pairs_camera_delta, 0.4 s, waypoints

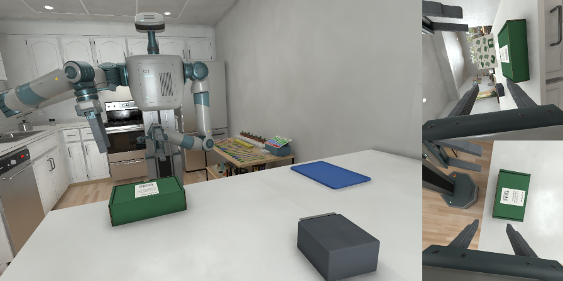R -380 22 776, 20 95 25, 33 17 -93, 80. L -209 37 923, 33 33 -88, 2 93 35, 80. Base. Camera 1325, -6 -97 -22

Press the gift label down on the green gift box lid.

R: position x=-3 y=-1 z=+0 rotation rx=+0.0 ry=-0.3 rz=-0.3 | L: position x=+2 y=+0 z=-1 rotation rx=+0.0 ry=+0.2 rz=+0.0 | base forward=-1 left=+0 turn_left=+0.0
